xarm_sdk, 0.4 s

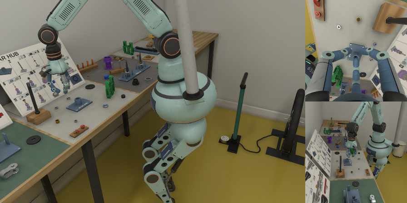R 462 83 934, -1 0 -100, 62 -79 0, 26, tips 0 -21 147, 18 11 146, -18 11 147. Base. Camera 106 1101 1428, -4 -86 -50, -100 7 -4
arm.set_servo_cartesian([462.4, 82.6, 934.3, -179.9, 0.5, 38.2])
arm.set_gripper_position(155)
arm.move_thumb(0.0, -21.3, 146.6)
arm.move_index(17.7, 10.6, 146.3)
arm.move_middle(-18.0, 10.6, 146.7)
base.move(0.0, 0.0, 0.0)

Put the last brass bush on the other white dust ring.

arm.set_servo_cartesian([504.0, 146.1, 890.7, -179.8, 0.4, 39.5])
arm.move_thumb(0.0, -21.4, 146.5)
arm.move_index(17.7, 10.7, 146.3)
arm.move_middle(-18.0, 10.7, 146.6)
base.move(0.0, 0.1, 0.0)
